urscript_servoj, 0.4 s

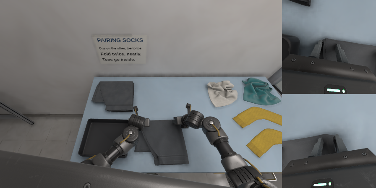R joints 14 16 -24 80 -41 -54 54, 513 -178 824, 34 21 -92, 23 -96 -14, 39. L joints 4 -4 -35 83 23 -65 21, 467 50 822, 39 -8 -92, 12 -98 14, 41. Torso joints 940. Base. Head 8 54. Camera 121 10 1627, 58 8 -81, 14 -99 0
servoj([0.2377, 0.2822, -0.4139, 1.4025, -0.7221, -0.9486, 0.9397]) # right
rq_move(164) # right
servoj([0.0739, -0.0634, -0.6176, 1.4490, 0.4077, -1.1330, 0.3608]) # left
rq_move(159) # left
set_torso([0.940])
set_base([0.000, 0.000, 0.0000])
set_head([0.1382, 0.9409])

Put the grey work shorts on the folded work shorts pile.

servoj([0.2367, 0.2755, -0.4322, 1.4038, -0.6943, -0.9565, 0.9319]) # right
rq_move(202) # right
servoj([0.0849, -0.0730, -0.6289, 1.4266, 0.4169, -1.1258, 0.3627]) # left
rq_move(204) # left
set_base([0.000, 0.000, -0.0002])
set_head([0.1358, 0.9409])
